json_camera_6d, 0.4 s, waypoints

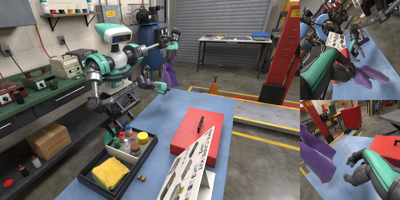R 91 -80 1105, 19 17 97, 98 7 -21, 28, tips 15 25 124, 24 68 125, 6 69 125, -10 40 66, -21 39 59. L 140 -280 1138, 1 93 37, 35 -35 87, 0, tips 17 -35 125, 24 -49 125, 7 -47 126, -10 -43 56, -22 -42 51. Base. Camera 663, -5 -87 -49
{"right": {"position": [0.091, -0.080, 1.105], "rotation": [0.106, -0.982, 0.155, 0.975, 0.073, -0.209], "gripper": 0.028, "thumb": [0.015, 0.025, 0.124], "index": [0.024, 0.068, 0.125], "middle": [0.006, 0.069, 0.125], "ring": [-0.010, 0.040, 0.066], "little": [-0.021, 0.039, 0.059]}, "left": {"position": [0.140, -0.280, 1.138], "rotation": [-0.936, -0.126, 0.330, 0.353, -0.351, 0.867], "gripper": 0.000, "thumb": [0.017, -0.035, 0.125], "index": [0.024, -0.049, 0.125], "middle": [0.007, -0.047, 0.126], "ring": [-0.010, -0.043, 0.056], "little": [-0.022, -0.042, 0.051]}, "base": [0.000, 0.000, 0.000]}

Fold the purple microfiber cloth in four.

{"right": {"position": [0.107, -0.088, 1.104], "rotation": [0.037, -0.989, 0.143, 0.992, 0.019, -0.125], "gripper": 0.028, "thumb": [0.015, 0.025, 0.124], "index": [0.024, 0.068, 0.125], "middle": [0.006, 0.069, 0.125], "ring": [-0.010, 0.040, 0.066], "little": [-0.022, 0.039, 0.059]}, "left": {"position": [0.133, -0.282, 1.140], "rotation": [-0.855, -0.220, 0.470, 0.518, -0.318, 0.794], "gripper": 0.000, "thumb": [0.018, -0.068, 0.111], "index": [0.019, -0.034, 0.119], "middle": [0.005, -0.034, 0.117], "ring": [-0.010, -0.043, 0.056], "little": [-0.021, -0.041, 0.052]}, "base": [0.000, 0.000, 0.000]}
